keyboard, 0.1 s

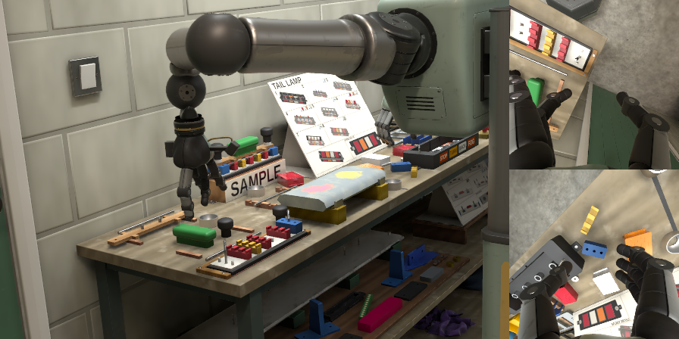R 405 476 2164, 6 100 3, -95 7 -32, 68, tips 0 -43 145, 23 42 147, 0 42 146, -23 42 147. L -143 427 1423, 1 100 1, -28 2 -96, 69, tips 0 44 145, 23 -100 131, 0 -42 147, -23 -100 131. Base. Camera 585, -2 25 97, 100 6 0

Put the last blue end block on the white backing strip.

R> d2 f3 w4 e4 L> x1
